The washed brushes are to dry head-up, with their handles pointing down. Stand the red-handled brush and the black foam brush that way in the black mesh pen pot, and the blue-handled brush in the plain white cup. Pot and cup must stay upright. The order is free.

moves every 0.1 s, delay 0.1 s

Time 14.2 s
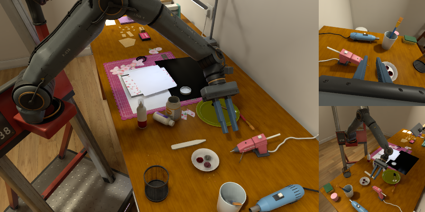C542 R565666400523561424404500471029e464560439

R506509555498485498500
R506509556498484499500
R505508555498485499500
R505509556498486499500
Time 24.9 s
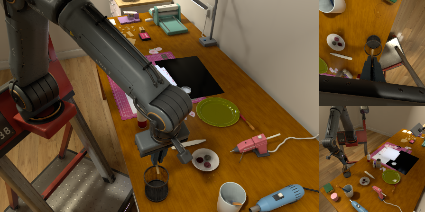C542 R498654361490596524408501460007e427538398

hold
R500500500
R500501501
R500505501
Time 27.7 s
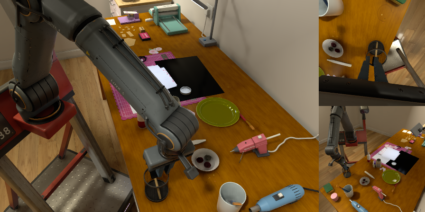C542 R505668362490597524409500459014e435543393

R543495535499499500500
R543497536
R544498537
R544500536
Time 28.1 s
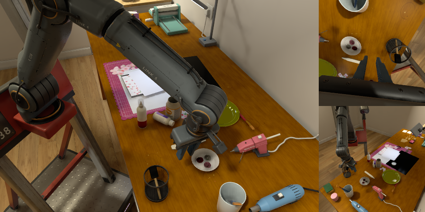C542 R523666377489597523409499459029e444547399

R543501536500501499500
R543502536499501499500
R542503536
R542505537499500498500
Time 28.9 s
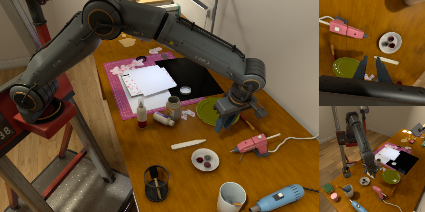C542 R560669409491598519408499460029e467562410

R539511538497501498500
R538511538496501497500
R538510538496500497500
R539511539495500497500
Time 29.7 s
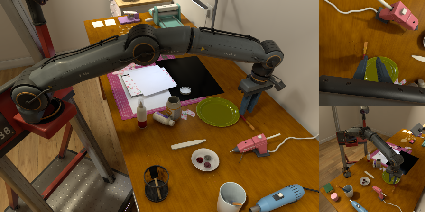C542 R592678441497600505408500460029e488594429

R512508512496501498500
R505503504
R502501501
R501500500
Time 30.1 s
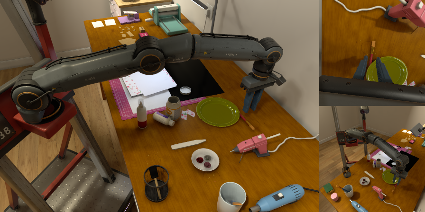C542 R597681445500600500408500461029e492607434

hold
hold
R501504496
R502509492
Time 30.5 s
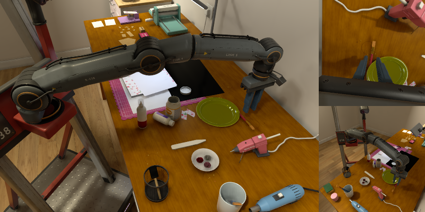C542 R597681445500600500408500461029e492607434

R503520492
R502528494500501500500
R501530496
R501523498500500499478
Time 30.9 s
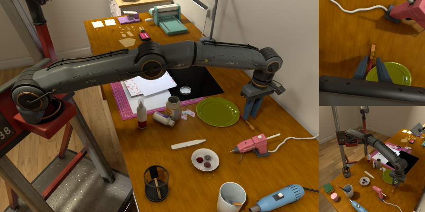C542 R598691442499600500408500461029e493611433

R501516500
R500511500500500500500
hold
hold
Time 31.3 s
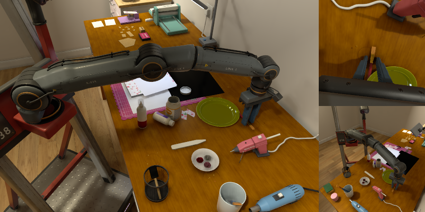C542 R598697442500600500408500461029e494613433

R500500500
R500501500500500500494
R500500500500500500494
hold
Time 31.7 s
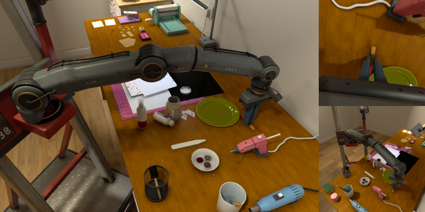C542 R598697442500600500408500461012e494613433

hold
R500500500500503500500
R500499499500506500500
R500498499500511500500
R501498498500515500500
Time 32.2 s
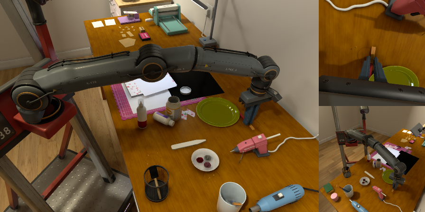C542 R598697442500600500406500465012e494613433

R501497498500517500500
R501494498500516500500
R499480497499511500500
R496469492497506500500
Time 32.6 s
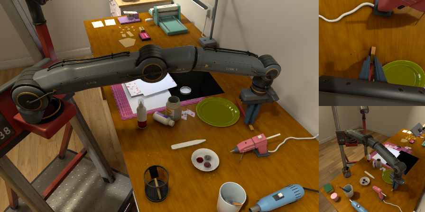C542 R598695441500600500400500490012e494614432

R487464481493504499500
R477467469490502499500
R470467462487501500500
R468470459486501500500
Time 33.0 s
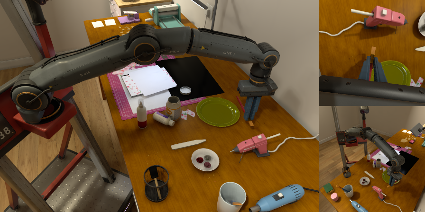C542 R592681431501599489400501495012e488595431

R465471459484501500500
R464473459483500500500
R462475460482500500500
R460476461481500500500
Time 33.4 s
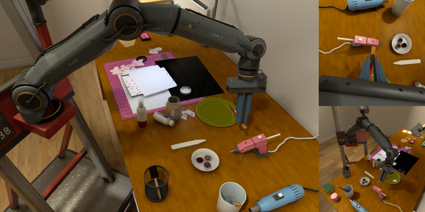C542 R577669414502594467400500495012e476573430

R459478462480500500500
R458480463480500500500
R457480463481500499500
R456480464481500499500
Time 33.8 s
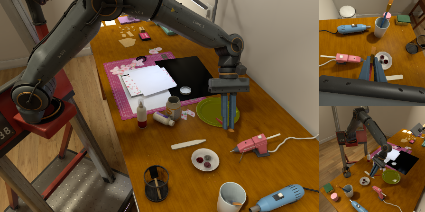C542 R559660398503582442400500495012e463558430

R457480464482500500500
R457479464483500500500
R458479464484500500500
R457478463484500500500
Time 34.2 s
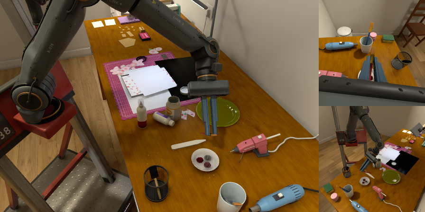C542 R540651382505565424400501494012e450547429

R459479464486500500500
R459478464487500499500
R459478464488500499500
R460478465490500500500
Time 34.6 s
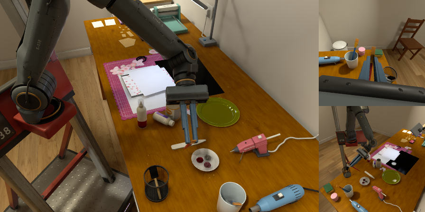C542 R522642367507548413400501493012e438540426

R462479466491500500500
R464481469492501500500
R473485477495501500500
R483490485497501500500
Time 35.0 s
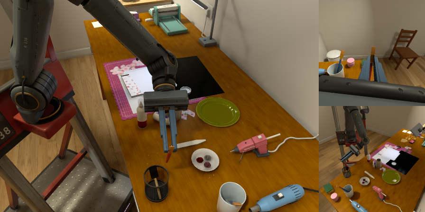C542 R506633353507538408400500493012e426534422

R492496493
R498499498499500500500
hold
hold
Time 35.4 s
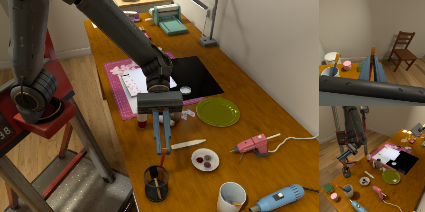C542 R503632350507536407400500493012e422533422

R500507500
R500515500
R501526499
R500534500
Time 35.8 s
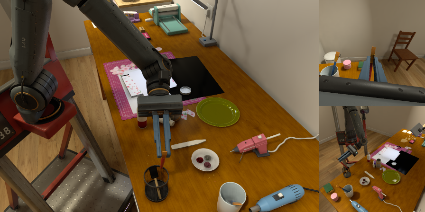C542 R503636350507536407400500493012e424534421

R500539500
R500537500
R501534500
R500528500
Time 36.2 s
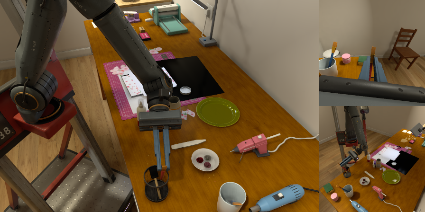C542 R503650350506535407400500493012e437539421

R500521500
R500514500500500500512
R500508500
hold
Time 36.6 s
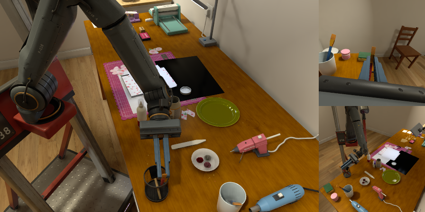C542 R503660350506535407400500493012e445543420

hold
hold
hold
hold
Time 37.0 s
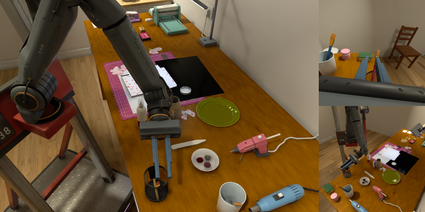C542 R503660350506535407400500493024e445544420

hold
R500497507
R499494515501500500500
R498489526503500500500
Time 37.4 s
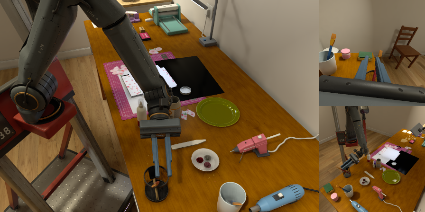C542 R503660352506536407400500493024e445544421

R497485533506500500540
R497475535511500501540
R498468529516500502540
R498464523518500501540
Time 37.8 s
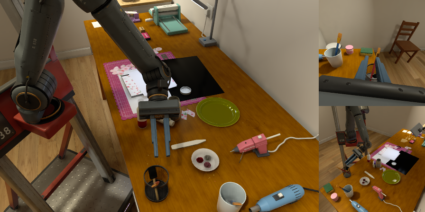C542 R502651365506546412400500493026e433538425

R498465518517500501540
R498474511512500501540
R500484507508500501540
R501493503504500501540
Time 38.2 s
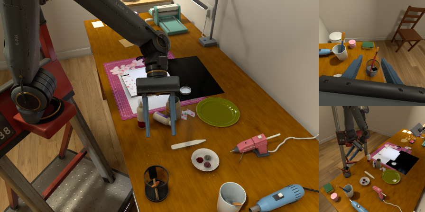C542 R502638372506564423400500492064e412531424

R500497501501500500540
R500500500500500500540
R500500500500500500525
R500500499
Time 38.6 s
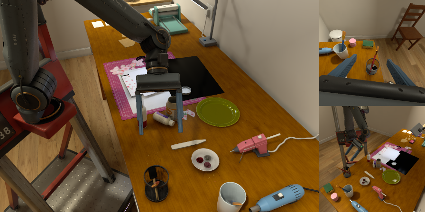C542 R502637373506566425400500492114e410530424

hold
hold
hold
hold
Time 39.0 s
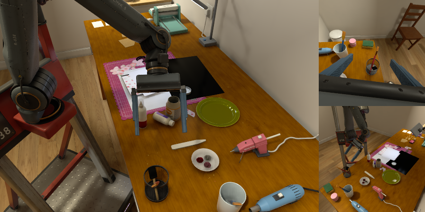C542 R502637373506566425400500492128e410530424

hold
hold
hold
hold
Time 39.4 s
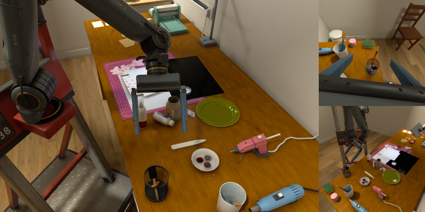C542 R502637373506566425400500492128e410530424

done
